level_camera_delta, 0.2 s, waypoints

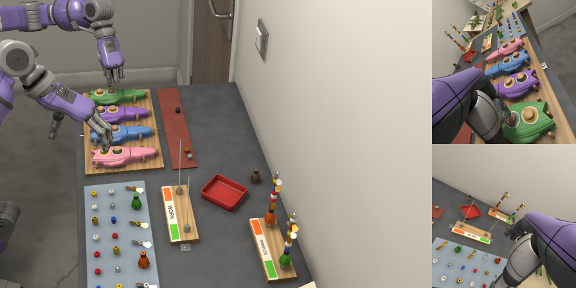R -245 786 929, 0 100 0, 100 0 -7, 96, tips 15 -12 123, 21 106 124, 4 106 125, -13 107 122. L -271 1010 1458, 0 100 0, -46 0 89, 0, tips 21 -44 81, 17 -48 124, 6 -44 75, -10 -40 66. Base. Camera 1088, 4 65 76, 100 -6 0

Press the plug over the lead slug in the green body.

R500500500 L504511501500502500500t500500500i500501500m500500500r500500500 B500500500
